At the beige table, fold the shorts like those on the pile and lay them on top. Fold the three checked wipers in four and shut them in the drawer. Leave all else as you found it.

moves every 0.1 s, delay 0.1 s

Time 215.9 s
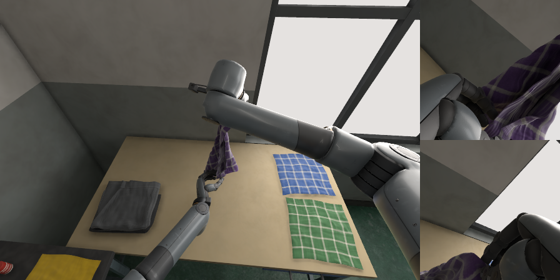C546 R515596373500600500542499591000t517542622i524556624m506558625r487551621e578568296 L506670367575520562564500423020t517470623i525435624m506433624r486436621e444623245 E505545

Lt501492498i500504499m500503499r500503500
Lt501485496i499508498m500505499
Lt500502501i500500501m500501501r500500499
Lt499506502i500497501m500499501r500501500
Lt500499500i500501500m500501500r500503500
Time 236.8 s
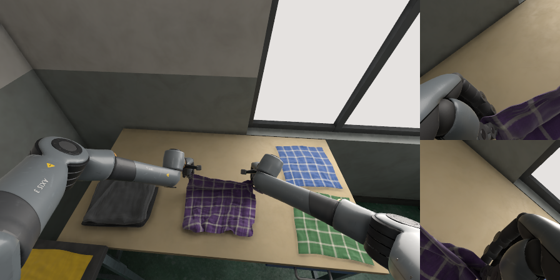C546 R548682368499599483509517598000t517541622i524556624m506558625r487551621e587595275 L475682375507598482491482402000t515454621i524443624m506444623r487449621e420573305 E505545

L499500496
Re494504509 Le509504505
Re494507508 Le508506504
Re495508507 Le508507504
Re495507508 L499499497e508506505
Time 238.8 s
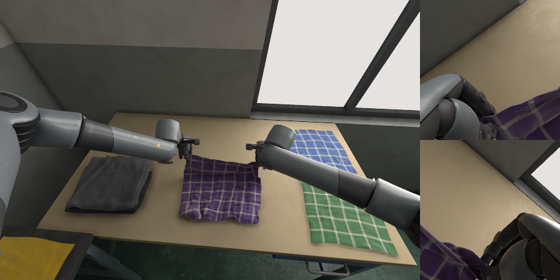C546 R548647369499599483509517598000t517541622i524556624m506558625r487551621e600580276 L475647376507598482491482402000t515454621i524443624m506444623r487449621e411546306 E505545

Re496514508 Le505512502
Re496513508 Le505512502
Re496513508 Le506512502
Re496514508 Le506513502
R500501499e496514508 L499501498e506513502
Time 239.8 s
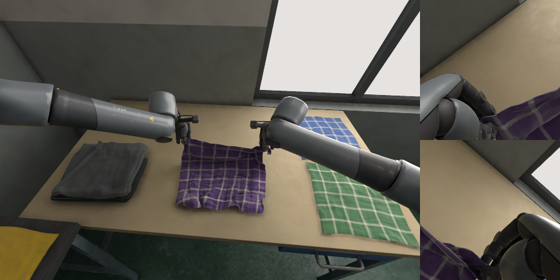C546 R548624369499599483509517598000t517541622i524556624m506558625r487551621e604572278 L475624376507598482491482402000t515454621i524443624m506444623r487449621e407532302 E505545

R501501498e494508507 Le507510505
Re494507507 Le508510505
hold
Re493506507 L499502498e508508505
hold
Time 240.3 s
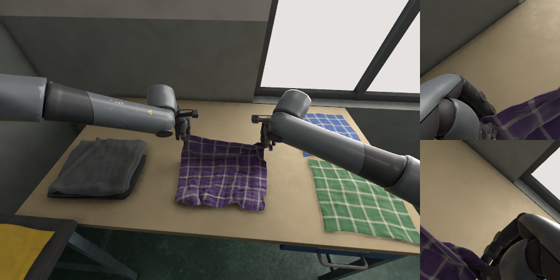C546 R548620369499599483509517598000t517541622i524556624m506558625r487551621e604570278 L475620376507598482491482402000t515454621i524443624m506444623r487449621e406530302 E505545

R500502498
L500500499
hold
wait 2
B506500500
B518500500
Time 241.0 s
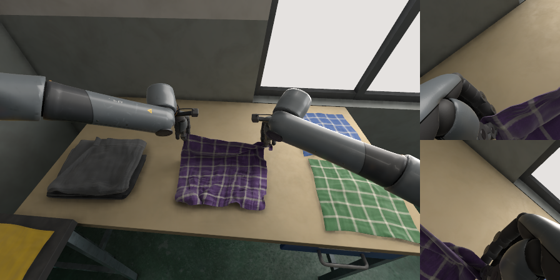C546 R548620369499599483509517598000t517541622i524556624m506558625r487551621e604570278 L475620376507598481491482402000t515454621i524443624m506444623r487449621e406530302 E505545

B529500500
B531500500
B523500500
hold
hold
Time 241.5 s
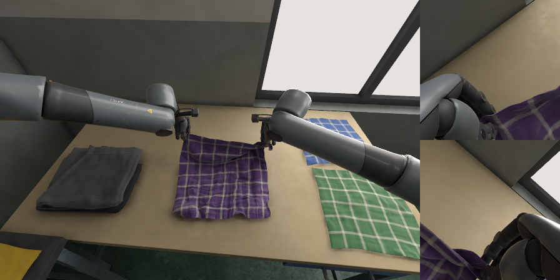C546 R548621368499598482509518598000t517541622i524556624m506558625r487551621e604570276 L475621375507598481491481402000t515454621i524443624m506444623r487449621e406530299 E505545

hold
hold
hold
hold
hold
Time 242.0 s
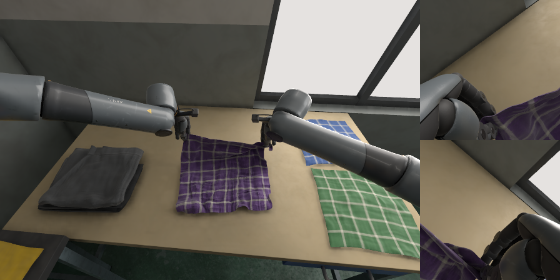C545 R548619370499599484509516598000t517541622i524556624m506558625r487551621e605570280 L475619377507598482491483402000t515454621i524443624m506444623r487449621e407530303 E505545

hold
hold
hold
hold
hold
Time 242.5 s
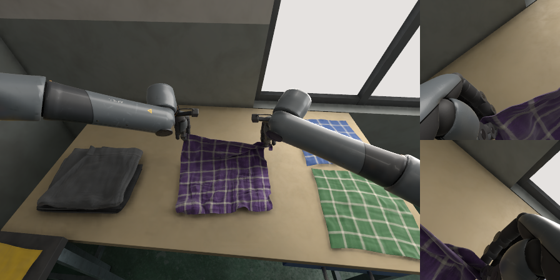C546 R548620369499599483509517598000t517541622i524556624m506558625r487551621e604570279 L475619376507598482491482402000t515454621i524443624m506444623r487449621e407530302 E505545

R501502499 L501502499
R501507502499500500500 L501507501499500500500
R501514507498500500500 L500515506498500500500
R501518511497500500500 L500519510497500500500
R502518511497500501500 L500520510497500500500
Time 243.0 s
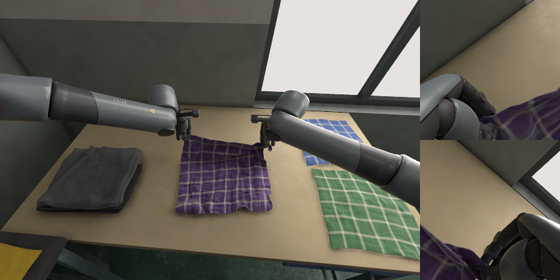C546 R548623371499598481509519598000t517541622i524556624m506558625r487551621e603571280 L476622378507598480491481402000t515454621i524443624m506444623r487449621e408532304 E505545

R502516510498500501500 L501517509498500501500
R501515509498500500500 L501516508498500501500
R501514509497500500500 L500514508498500500500
R502514510497500501500 L500514509498500500500
R502514510497500501500 L500513510497500501500
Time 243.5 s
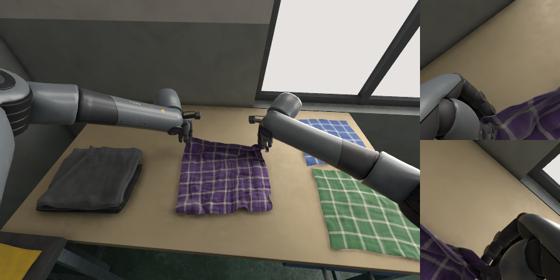C546 R549631377498597475509525597000t517541622i524556624m506558625r487551621e596574284 L476632384507597475491475404000t515454621i524443624m506444623r487449621e415538308 E505545

R502513510497500500500 L500513510496500501500
R502511510497500500500 L500512509496500501500
R501511509496500500500 L500511509497500501500
R501510509496500500500 L500510509497500500500
R502510508496500500500 L500509509497500500500
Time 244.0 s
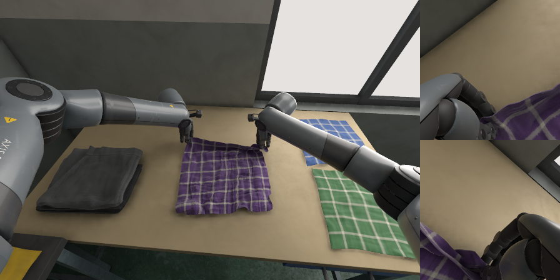C546 R550638383497595469508531595000t517541622i524556624m506558625r487551621e588574289 L476638390506595468491468406000t515454621i524443624m506444623r487449621e423545311 E505545

R502509509497500501500 L500508509497500501500
R502508508497500501500 L501507507497500501500
R501504503498500500500 L500504502
R500501498
hold
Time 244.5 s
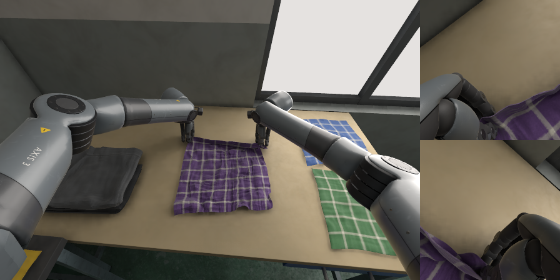C546 R551643389496593462508538592000t517541622i524556624m506558625r487551621e578574294 L476643395506592462491463408000t515454621i524443624m506444623r487449621e431553313 E505545

L500498496
L500499497500500501500
hold
R500501497
R500500497
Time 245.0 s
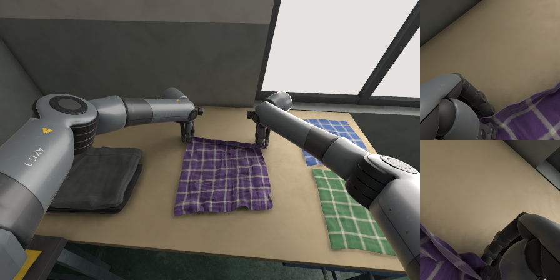C546 R551643389497593463508538592000t517541622i524556624m506558625r487551621e578574295 L477643395505592462491462408000t515454621i524443624m506444623r487449621e432553313 E505545

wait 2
R500500496
hold
R500500496501500500500t503520491i499486494m500491496 L500499496501500500500t504483492i499514494m500506498r500499500
R500500496502500500500t502510496i499492497m500494497r500503500 L499499496503500500500t503494497i499508497m500503499r500497500
R500500496503500500500t501497501i500501500m500500499r499508500 L499499496504500500500t502508502i500500499m500498501r499493500
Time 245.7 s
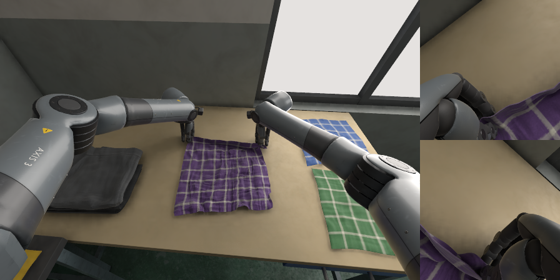C546 R551643389497593463508537593000t517541622i524556624m506558625r487551621e577574295 L477643396505592462491463408000t515454621i524443624m506444623r487449621e432553313 E505545

R500500496504500500500t500492502i500504500m500502500r499508500 L500499497504500501500t501512503i500497500m500496501r499492500
R501500496504500500500t500489502i501507500m500505500r499508500 L501499497504500501500t502515503i501494500m500494501r499492500
R501501497504500500500 L500499497504501501500e510505501
R500500498504500500500i500504500m500504500r500504500 L500499497504501501500t500506500i500496500m500496500r500496500
R500500497504500499500t500497500i500503500m500503500r500504500 L500500497504500501500i500497501m500497500r500497500
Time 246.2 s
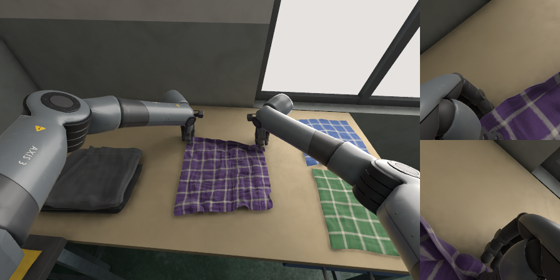C546 R551643389497595469508531595014t517532624i525562624m506562625r486561621e581575293 L476643396504595468491469405014t517469624i525438624m506439625r486438621e429551313 E505545

R500501497504500500500t500496500i500504500m500504500r500505500 L500500497504500500500t500503500i500496501m500496500r500496500
R500501498504500500500 L500499498505500500500t500503500m500496500r500496500
R500500500503500500500 L500499499505500501500i500498500
R500500502503500500500 L501500500504501501500m500499500
R499501504504500500500t500499500 L502500503504501501500t500501500
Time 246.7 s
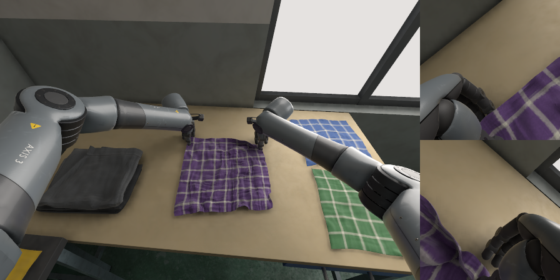C546 R551643390498597476508524597023t517527624i525567624m506567625r486567621e584577291 L477643397503597476491476403023t517473624i525434625m506433625r486433621e428549313 E505545

R499501507504500499500 L502500506504500501500i500499500
R499501509504500499500 L503499509504500501500
R499500511504500500500 L503500510504500501500
R499500511504500500500i500501500m500501500r500501500 L503500509504500502500m500499500
R499500509504500500500 L503499508504500502500
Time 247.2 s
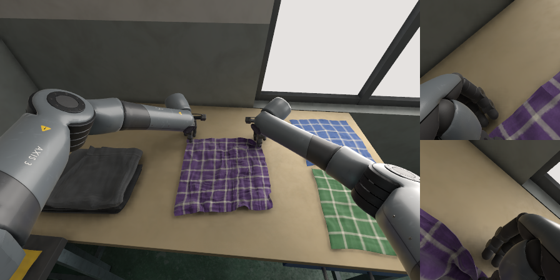C546 R550644396498598483508517598024t517526624i525567624m506567625r486567621e580577292 L478643402502598482491482402024t517474624i525433625m506433625r486432621e431551313 E505545

R500500506504500499500 L503499505504500501500
R501500504504500499500 L502499502505501501500
R501498501504500500500t500497500i500503500m500503500r500503500 L500498499505501501500t500503500i500497500m500497500r500497500
R501495497504500500500 L499495497504500500500
R502491496504500500500t500495500i500504500m500504500r500504500e497496503 L498491496504499500500t500505500i500496500m500496500r500495500e506500501
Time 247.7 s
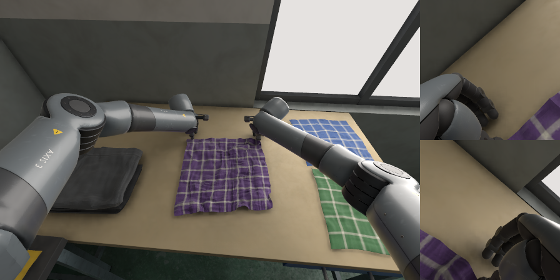C546 R550644401499599489509511599026t517526624i525569624m506569625r485569621e577577294 L479643407499599489490489401026t517474624i525432625m506431625r486432621e434553313 E505545

R503488495504501500500 L498487495504500500500
R504482496504501500500t500496500i500504500m500504500r500504500 L498482495504500500500t500504500i500496500m500497500r500496500
R504480495503500500500t500497500 L495480495503500500500t500503500m500497500r500497500
R503477495503500500500t500496500i500504500m500504500r500504500 L495477495503500500500t500504500i500496500m500496500r500497500
R504475494503500500500t500496500i500503500m500503500r500503500 L494476495503500500500t500504500i500496500m500496500r500497500
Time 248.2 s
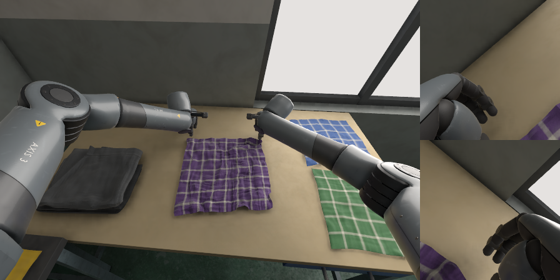C546 R552636401500600497509503600038t517520624i526574624m506574625r485575621e585575291 L478636407500600496491496401037t517480624i526426625m506426625r485425621e429546313 E505545

R504480494502500500500 L496480495503500500500e501494500
R502490495 L498490496
hold
hold
L499501497
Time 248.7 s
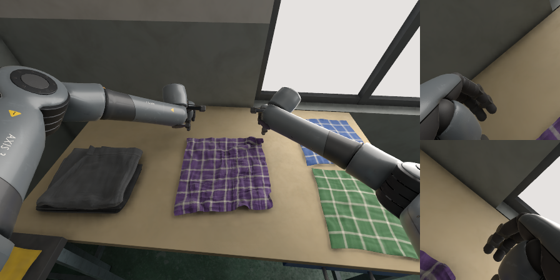C546 R553627400500600500509500600045t517516624i526577625m506577625r485577621e589573289 L477627407500600500491500400045t517484624i526422625m506422625r485423621e425540312 E505545

hold
hold
hold
hold
L500501497e507517503
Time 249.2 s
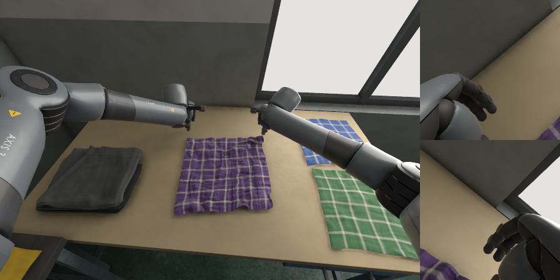C546 R553628400500600500509500600045t517516624i526577625m506577625r485577621e589573289 L477627407500600500491500400045t517484624i526422625m506422625r485423621e425540312 E505545

Le502526502
Re487501507 L499501497e499532500
R500500498 Le500533498
Le503533498
Le505535497
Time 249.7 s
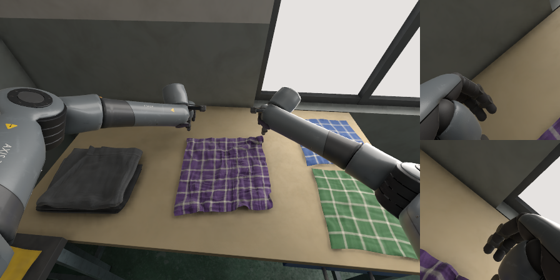C546 R553628400500600500509500600045t517516624i526577625m506577625r485577621e589573289 L477628407500600500491500400045t517484624i526422625m506422625r485423621e420550310 E505545

L501501498e509535497
Le512534497
L500500498501500499500e513533497
Le515532496
Le519530497
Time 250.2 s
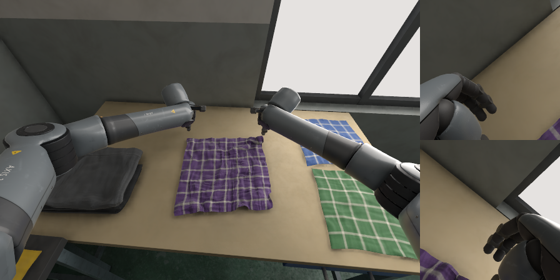C546 R553628400500600500509500600045t517516624i526577625m506577625r485577621e589573289 L477628407500600500491500400045t517484624i526422625m506422625r485423621e418566307 E505545

Le522529497
L501500498e525527497
Le528525498
Le530522497
Le528516498
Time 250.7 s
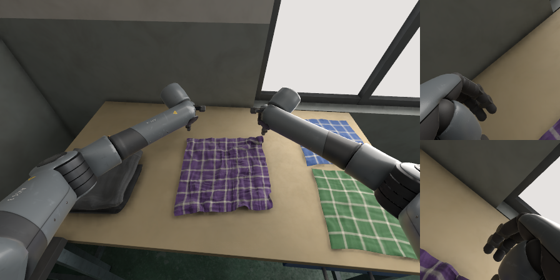C546 R553628400500600500509500600045t517516624i526577625m506577625r485577621e589573289 L477628407501600500491500400045t517484624i526422625m506422625r485423621e423582303 E505545

hold
L500500498
hold
hold
hold
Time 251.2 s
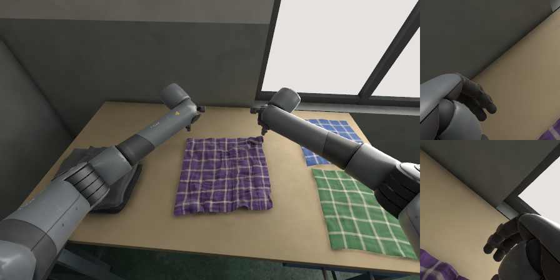C546 R553628400500600500509500600045t517516624i526577625m506577625r485577621e589573289 L477628407501600500490500400045t517484624i526422625m506422625r485423621e428587301 E505545

R499500487501499500500t500499500i500501500m500501500r500501500 L499499483500498500500t500501500m500499500r500499500
R497500477501497500500t500498500i500502500m500502500r500502500e508501495 L498500469500497500500t500502500i500499500r500498500
R497501472500497500500 L497501463500497500500m500499500
R497500474500497500500t500498500i500502500m500502500r500502500 L497500464500497500500t500502500i500498500m500498500r500498500
R497502475500497500500 L497501466499497500500
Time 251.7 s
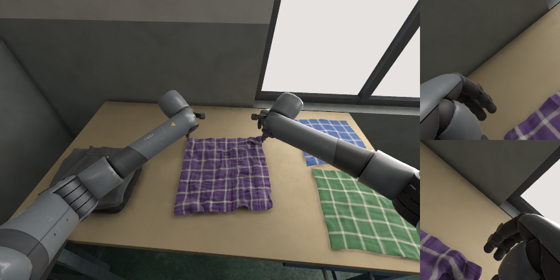C546 R552628392500600501506499600048t516514624i526579624m506579625r485579621e595574285 L476628395500600501494501400048t517485624i526422625m506421625r485421621e421592295 E505545

R497502476t500498500i500502500m500502500r500502500 L498502468499497501500t500502500i500498500m500498500r500498500
R497502476499498500500 L499502468
R496502476499497500500t500498500i500502500m500502500r500502500 L499502469500498500500t500502500i500498500m500498500r500498500
R496502476500497500500 L499501470500497500500
R496503477500497500500 L500502471499497500500
